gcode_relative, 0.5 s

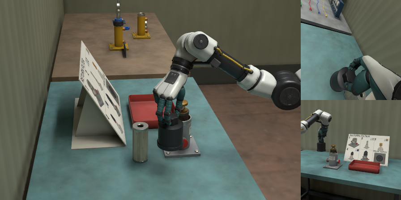R 630 -150 204, -1 0 -100, 58 81 0, 38, tips 15 20 124, 24 73 125, 6 73 126, -10 43 56, -22 42 51. Base. Camera 665 947 783, 2 -90 -43, -100 -4 2

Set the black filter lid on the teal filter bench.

G91 G1 X10.6 Y44.9 Z-60.0 A0.1 B0.0 C-3.8 S22.4
